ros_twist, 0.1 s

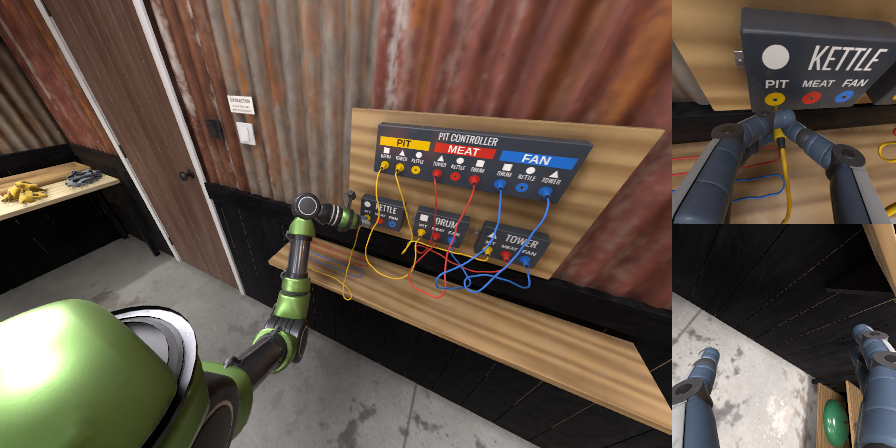R 383 -244 738, 85 -24 -47, 23 -63 74, 126, tips 0 -75 146, 12 74 147, -12 74 147. L 723 253 1085, 82 -21 -53, -21 -98 6, 0, tips 0 6 144, 12 2 142, -12 -13 147. Base. Head 27 34. Camera 111 41 1515, 73 38 -57, 46 -89 0

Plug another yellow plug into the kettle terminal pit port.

right_twist: {linear: {x: 0.000, y: 0.000, z: 0.000}, angular: {x: 0.00, y: 0.00, z: 0.00}}
right_gripper: {position: 0.126}
right_thumb: {thumb_x: 0.000, thumb_y: 0.000, thumb_z: 0.000}
right_index: {index_x: 0.000, index_y: 0.000, index_z: 0.000}
right_middle: {middle_x: 0.000, middle_y: 0.000, middle_z: 0.000}
left_twist: {linear: {x: 0.018, y: 0.003, z: -0.006}, angular: {x: 0.00, y: 0.00, z: 0.00}}
left_gripper: {position: 0.000}
left_thumb: {thumb_x: 0.000, thumb_y: 0.000, thumb_z: 0.000}
left_index: {index_x: 0.000, index_y: 0.000, index_z: 0.000}
left_middle: {middle_x: 0.000, middle_y: 0.000, middle_z: 0.000}
cmd_vel: {linear: {x: 0.000, y: 0.000}, angular: {z: 0.00}}
head: {pan: 0.00, tilt: 0.00}
